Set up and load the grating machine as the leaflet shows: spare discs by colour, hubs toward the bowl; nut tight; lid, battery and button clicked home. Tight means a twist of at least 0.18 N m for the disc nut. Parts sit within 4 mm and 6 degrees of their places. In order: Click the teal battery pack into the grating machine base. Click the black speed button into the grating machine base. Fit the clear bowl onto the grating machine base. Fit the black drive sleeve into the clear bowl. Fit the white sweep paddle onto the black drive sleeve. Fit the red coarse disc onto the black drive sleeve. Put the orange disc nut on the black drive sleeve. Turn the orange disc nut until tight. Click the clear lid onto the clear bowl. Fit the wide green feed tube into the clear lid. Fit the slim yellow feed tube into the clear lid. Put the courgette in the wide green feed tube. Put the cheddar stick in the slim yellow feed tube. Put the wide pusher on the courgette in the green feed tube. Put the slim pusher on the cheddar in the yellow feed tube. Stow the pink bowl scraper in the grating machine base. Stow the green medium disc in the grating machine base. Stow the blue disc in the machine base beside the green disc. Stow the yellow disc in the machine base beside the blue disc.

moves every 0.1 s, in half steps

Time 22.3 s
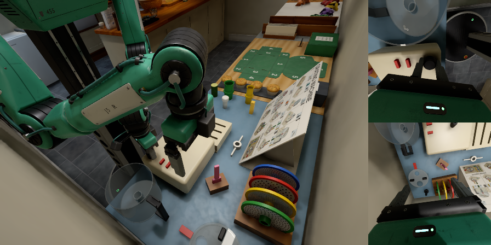C544 R493581309499600500554501584110e409560326 L448632348500600500435500576031e438572441

L498520503
L498526503
L500532504
L500534504
hold
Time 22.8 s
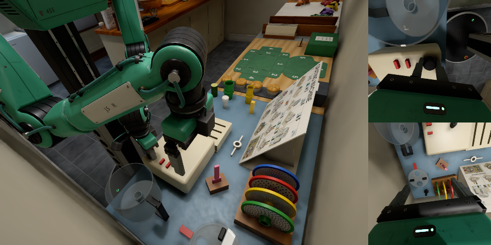C544 R493581310499600500554501584110e409560326 L448633348500600500435500576032e438571440

hold
hold
L500516504
L500506504
L498500503
L498496503
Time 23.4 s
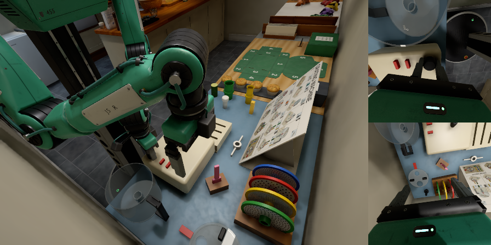C544 R493581309499600500554501584110e409560326 L448633348500600500435500576031e437572441

hold
hold
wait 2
L498496503500500500517
hold
hold
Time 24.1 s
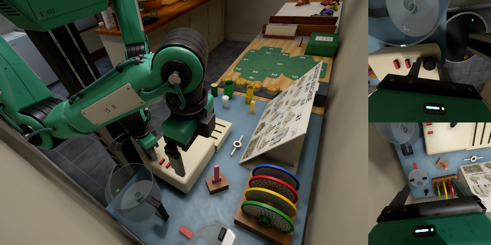C544 R493581309499600500554501584110e409560326 L448633348500600500435500576048e437572441

hold
L502486501e511498497
L502462501e510500499
L501448503e506500499
L498452503
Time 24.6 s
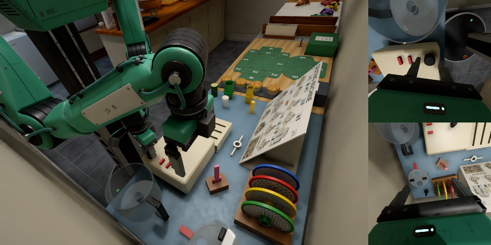C544 R493581309499600500554501584110e409560326 L448626348500600500435500576048e438572441

L499466502
L499484502
hold
hold
hold
Le526498500
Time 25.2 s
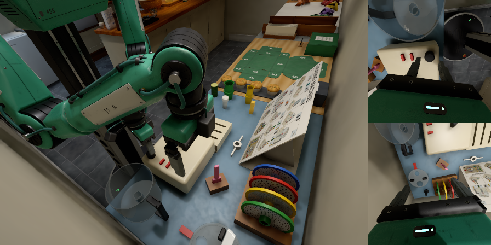C544 R493581309499600500554501584110e409560326 L448622348500600500435500576048e438572441

Le547498501
Le549498500
hold
hold
hold
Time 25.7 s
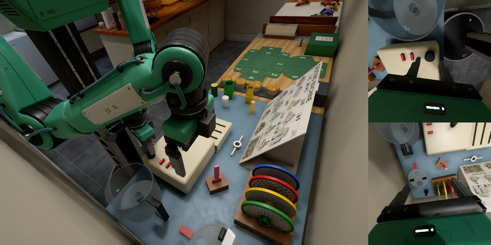C544 R493581309499600500554501584110e409560326 L449622348500600500435500576048e446571441

hold
B500501501
B501502502
L501498503 B502504503
B503506504
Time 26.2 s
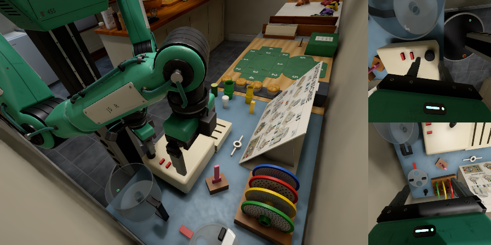C544 R494581310499600500553501585110e410560326 L449622349500600500435500576048e446571442

B503507506
B504508507
B504509507
B504509507
B504509508
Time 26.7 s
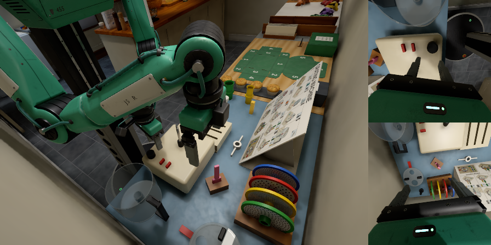C544 R501581315499600500551501586110e416560329 L455622353500600500433500574048e450571446

B504509508
B504509507
B504508506
B503507505
B502505504
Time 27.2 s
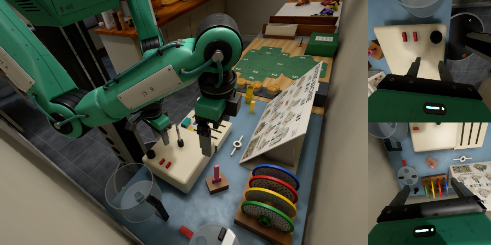C544 R507581321499600500549501587110e422560333 L461622358500600500431500572048e453571450

B501503503
hold
B500501501
hold
hold
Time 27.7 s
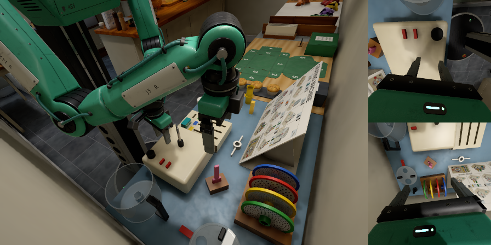C544 R508581322499600500549501587110e424560334 L462622359500600500431500572048e454571451

B501501501
hold
B501502501
B501502502
B501503502
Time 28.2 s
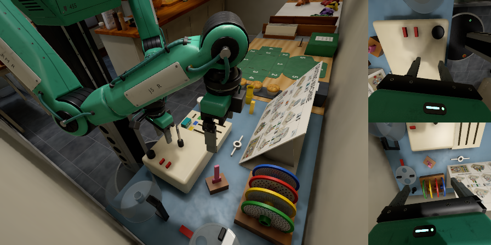C544 R510581323499600500548501588110e425560334 L463622359500600500430500572048e454571452

B501503502
B502503502
B502503503
B502503503
B501504503
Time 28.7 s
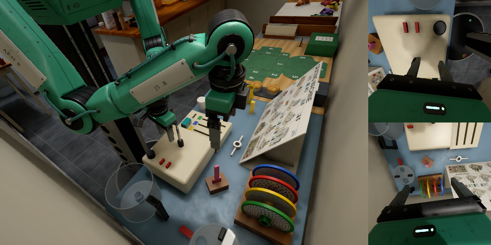C544 R512581325499600500547501588110e427560336 L465622361500600500430500571048e456571454

B502504503
R498498503 B502504503
B502504504
B502505504
B502505504
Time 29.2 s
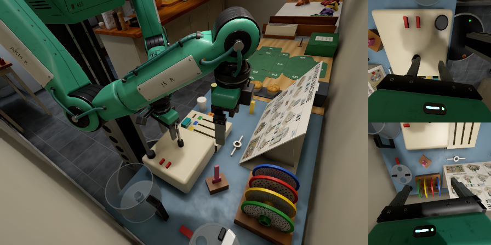C544 R515581328499600500546501589110e430560337 L467622363500600500429500571048e457571456

B502505504
B502505505
B503505505
B503505505
B502506504
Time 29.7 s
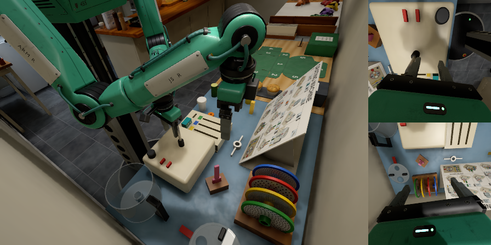C544 R519581332499600500545501589110e434560340 L470622366500600500429500570047e459571459

B502506504
B502505504
B503504504
B502504503
B502505503
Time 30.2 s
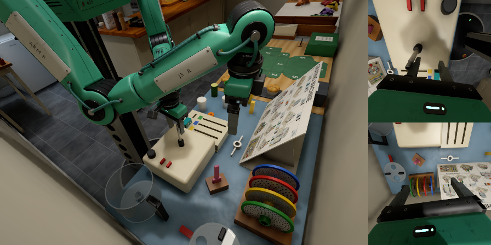C544 R523581335499600500544501590110e438560342 L475622369500600500427500568048e461571461

B502505504
B502505504
B502505504
B502504504
B502504504
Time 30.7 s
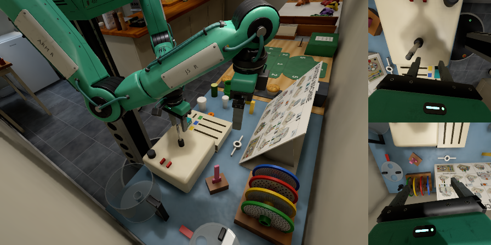C544 R527581339499600500542501591110e441560344 L477622372500600500426500567048e463571464

B502504503
B502504503
B502503503
B501503503
B501503502
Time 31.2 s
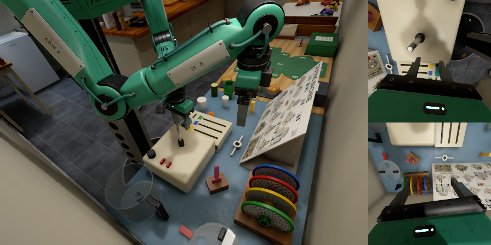C544 R529581342499600500541501591110e444560346 L480622374500600500425500566048e464571466

B501503502
B501503502
hold
B501502501
hold
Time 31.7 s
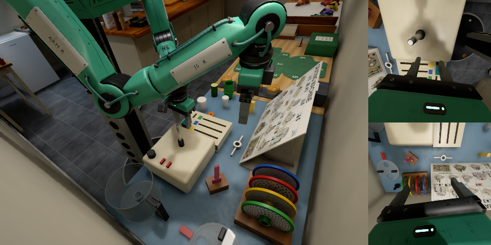C544 R531581343499600500541501591110e445560347 L481622376500600500425500566048e465571467

B501501501
hold
hold
B502504503
B506514512
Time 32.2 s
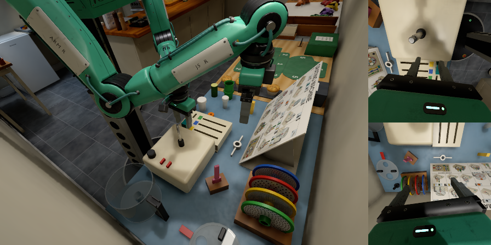C544 R532581344499600500540501592110e446560348 L482622376500600500424500565048e465571468

B512528523
B517541533
B521550540
B523555544
B523555544
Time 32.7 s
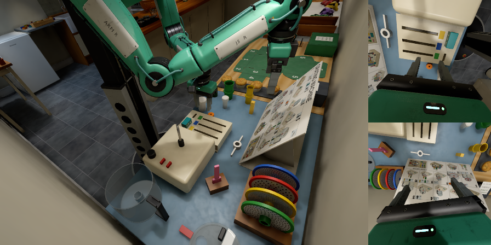C544 R560581377499600499529501596110e474560370 L506622403500600500417500556048e478571491

B521550540
B517541533
B512529524
B507516514
hold
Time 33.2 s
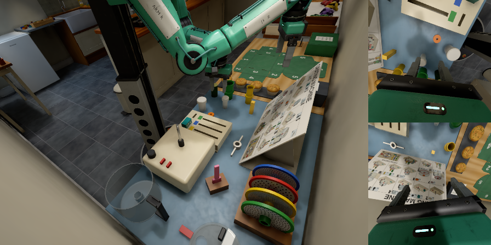C544 R580581408499600499518501598110e495560391 L524622428500600500411500546048e486571512

hold
hold
hold
hold
hold
